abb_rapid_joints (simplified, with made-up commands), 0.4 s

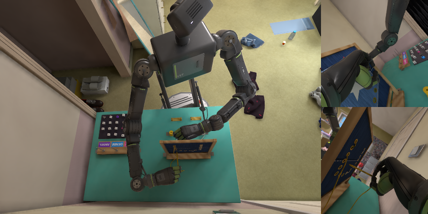R joints 45 32 -20 50 122 -94 -84, 531 -217 198, -1 74 -67, 10 67 74, 0, tips 19 37 107, 20 52 107, 7 45 63, -10 43 56, -22 41 51. L joints 40 16 -60 101 93 -34 -52, 372 -174 205, 5 -71 -70, 6 70 -71, 5, tips 18 -32 107, 18 -62 108, 6 -43 74, -10 -40 66, -21 -39 60. Torso joints 438. Base. Camera 636 -207 1206, -42 0 -91, 30 94 -14
T_ROB_R: MoveAbsJ [45.5,32.4,-20.4,49.8,121.8,-94.4,-84.2], v10, fine, tool0;
T_ROB_R: g_MoveTo 0.0;
T_ROB_R: Set_thumb [18.6,36.7,106.9];
T_ROB_R: Set_index [19.8,51.7,107.3];
T_ROB_R: Set_middle [6.7,44.8,62.6];
T_ROB_R: Set_ring [-10.2,42.7,55.6];
T_ROB_R: Set_little [-21.9,41.3,50.7];
T_ROB_L: MoveAbsJ [39.7,16.2,-60.0,100.6,92.8,-34.2,-52.2], v10, fine, tool0;
T_ROB_L: g_MoveTo 5.3;
T_ROB_L: Set_thumb [17.7,-32.2,106.7];
T_ROB_L: Set_index [18.3,-61.8,107.7];
T_ROB_L: Set_middle [6.1,-43.3,74.1];
T_ROB_L: Set_ring [-9.6,-40.1,66.1];
T_ROB_L: Set_little [-21.4,-39.5,59.5];
Set_torso [438.4];
Set_base [0.0,0.0,0.0];

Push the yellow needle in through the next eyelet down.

T_ROB_R: Set_thumb [18.9,46.5,102.3];
T_ROB_R: Set_index [21.1,42.4,100.5];
T_ROB_R: Set_middle [6.7,44.9,62.5];
T_ROB_R: Set_ring [-10.6,42.2,56.2];
T_ROB_R: Set_little [-21.5,41.4,50.6];
T_ROB_L: g_MoveTo 5.2;
T_ROB_L: Set_thumb [17.6,-32.3,106.7];
T_ROB_L: Set_index [18.3,-61.7,107.6];
T_ROB_L: Set_middle [5.8,-43.2,74.1];
T_ROB_L: Set_ring [-9.7,-40.1,66.2];
T_ROB_L: Set_little [-21.3,-39.5,59.6];
